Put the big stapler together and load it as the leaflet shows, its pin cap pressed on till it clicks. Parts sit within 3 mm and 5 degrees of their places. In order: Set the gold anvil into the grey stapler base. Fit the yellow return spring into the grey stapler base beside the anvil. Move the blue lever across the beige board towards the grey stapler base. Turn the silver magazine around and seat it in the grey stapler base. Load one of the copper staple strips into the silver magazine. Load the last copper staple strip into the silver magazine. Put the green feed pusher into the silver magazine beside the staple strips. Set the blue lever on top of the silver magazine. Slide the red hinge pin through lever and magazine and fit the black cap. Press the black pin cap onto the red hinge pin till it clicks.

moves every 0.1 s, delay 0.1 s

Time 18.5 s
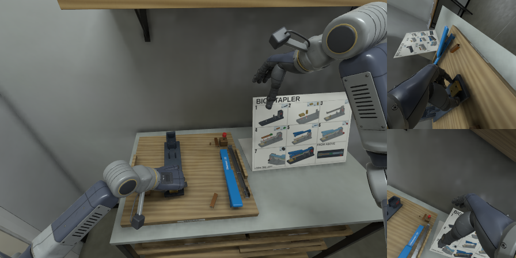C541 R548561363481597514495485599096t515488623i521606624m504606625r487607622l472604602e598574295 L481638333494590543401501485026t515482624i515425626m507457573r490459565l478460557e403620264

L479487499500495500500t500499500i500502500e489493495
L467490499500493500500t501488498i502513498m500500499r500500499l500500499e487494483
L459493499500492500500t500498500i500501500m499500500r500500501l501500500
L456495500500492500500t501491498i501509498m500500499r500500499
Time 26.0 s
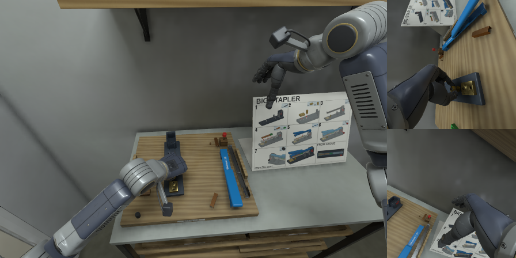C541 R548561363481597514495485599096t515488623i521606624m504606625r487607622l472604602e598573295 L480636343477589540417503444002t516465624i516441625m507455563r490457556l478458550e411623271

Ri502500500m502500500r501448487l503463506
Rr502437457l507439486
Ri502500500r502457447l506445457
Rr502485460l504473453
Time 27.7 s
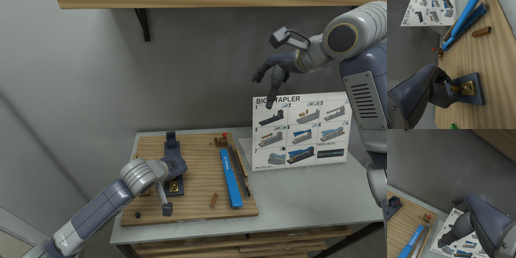C541 R548561363481597514495485599096t515488623i524605624m506606625r490540566l479539560e598573295 L480636343477589539417503444012t515472624i515433625m507457569r490459561l478460555e411623271

R498504497500504500500t500512501i500485501m500488500 L498490500m499500502r500500502l501501503
R497510495499508500500t500511501i500486501m500488500 L494481501m500500502r500500502
R495515493499511500500t500513500i500489500m500488500 L483479505m500500502r500500502
R494519491499513500500t500512500i500489500m500488500 L471480510499500500500m500500502r500500502l500500501
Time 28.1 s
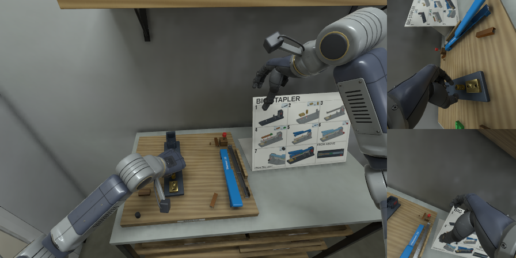C541 R548564362482597514503486599079t515499624i524591626m506595625r490540566l479539560e598575295 L478630344477589540417503445013t515473624i515433625m506456572r490460563l479461558e410621273

R493523489498516499500t500513500i500489500m500488500 L461480514498499500500m500500502r500500502l500500501
R493525489498518499500t500512500i500491500m501488500 L456480516498499500500r500500502
R493525489498518500500t500505500m501495500 L454481516498500500500e478481499
R493525489498518500500t500503500m500495500e493507503 L456481516e479480499
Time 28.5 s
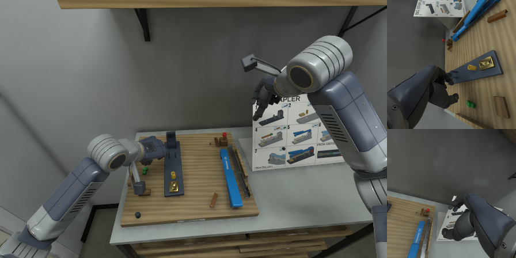C541 R545575358487598516528488595051t515513624i524579626m506581625r490540566l479539560e596579295 L461622350477590537417502444013t515473624i515433625m506456574r490460566l479461559e403616274

R493526489498519500500i500498500m500498500e496499503 L461483514499500501500
R493526489498519500500t500510499i499494499m500494499r500501498l500500498e500491503 L467485511
R494525489498518500500t500503500i500498500m500498500r500501500l501500500e500487504 L475488509499499500500
R494525489498518501500t499500500i500501500m499500500r500500501l500500501e498487505 L482492506
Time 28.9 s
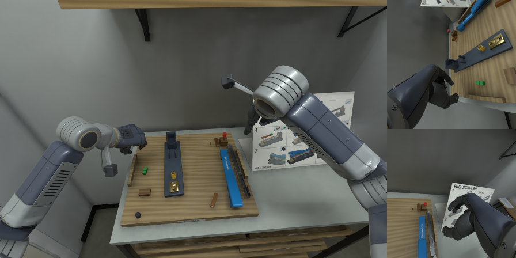C541 R542587353491598516553491584042t515519624i523574625m506576625r490540565l479539559e595579296 L445615356476590536417501444013t515473624i515433625m506456574r490460566l479461559e395608273

R494526489498519501500t500496500m500502500l500500501e496489506 L491496503
R494526489498519501500t500498500i500502500e492488508
R494526489498519501500e493483508
R494525489499519501500e491477509
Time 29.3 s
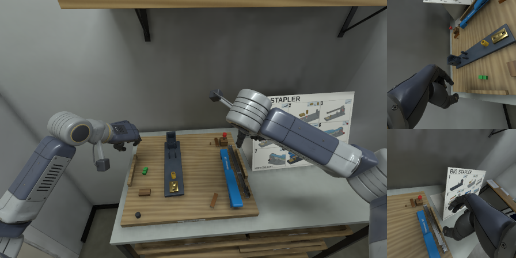C541 R540598349495599516575494566046t515516624i524577625m506577625r490540566l479539560e593574299 L441614358477591535418500443013t515473624i515433625m506456574r490460566l479461559e394606273

R494525489499519501500e490478509
R494525489499519502500e487483509
R494525489499519502500e485487509
R494525489499518502500e482492509
